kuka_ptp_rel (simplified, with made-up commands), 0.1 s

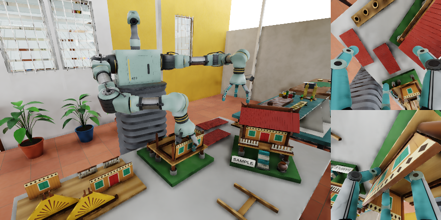R joints 69 6 -78 71 -133 91 22, 541 84 115, 1 29 -96, -97 -21 -8, 26, tips 0 -21 146, 18 10 145, -18 10 147. L joints 91 80 -87 102 -128 116 -4, 405 499 262, 0 0 -100, 98 21 0, 134, tips 0 75 147, 65 -38 147, -65 -37 147. Torso joints 431. Base. Camera 1090 -295 530, -86 40 -33, 43 90 -2

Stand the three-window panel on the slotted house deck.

R: PTP_REL {A1 0.89, A2 0.15, A3 0.09, A4 0.59, A5 0.35, A6 0.77, A7 0.18}
R: GRIP(34.4)
L: PTP_REL {A1 0.00, A2 0.06, A3 0.01, A4 0.05, A5 0.01, A6 -0.01, A7 0.00}
L: GRIP(134.2)
